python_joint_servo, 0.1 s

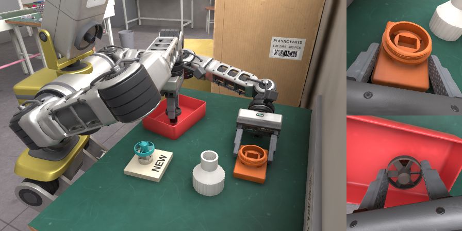R joints 115 16 -90 105 -64 91 -88, 333 4 909, 0 0 -100, -4 -100 0, 48. L joints 94 -5 -112 30 -2 69 -88, 557 -142 877, -19 -89 -42, -98 21 0, 71. Torso joints 228. Base. Camera 458 -662 1296, -16 84 -51, 99 16 -4
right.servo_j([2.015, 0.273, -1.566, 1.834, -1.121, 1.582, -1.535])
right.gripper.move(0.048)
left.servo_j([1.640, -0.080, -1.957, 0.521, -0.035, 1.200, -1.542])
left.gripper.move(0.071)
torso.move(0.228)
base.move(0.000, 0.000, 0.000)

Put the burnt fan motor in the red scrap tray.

right.servo_j([2.006, 0.272, -1.572, 1.840, -1.132, 1.573, -1.532])
right.gripper.move(0.036)
left.servo_j([1.641, -0.081, -1.959, 0.521, -0.037, 1.200, -1.541])
left.gripper.move(0.057)
